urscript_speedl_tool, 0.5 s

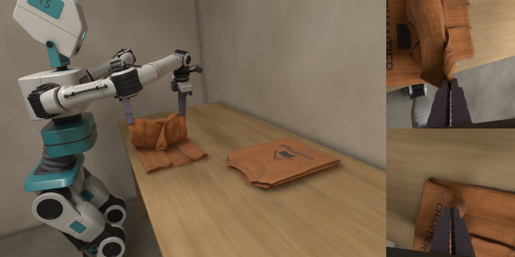R -83 311 1151, -11 95 29, 34 31 -89, 4. L -308 311 1080, 16 88 -44, 31 -47 -83, 4. Base. Camera 1284, -3 32 95, 99 10 0

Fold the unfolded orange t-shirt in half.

speedl(in_tool([0.015, 0.122, 0.044, 0.02, 0.01, 0.00]), a=5) # right
rq_move(252) # right
speedl(in_tool([0.018, 0.050, 0.117, -0.10, 0.00, 0.00]), a=5) # left
rq_move(255) # left
set_base([0.000, 0.000, 0.000])
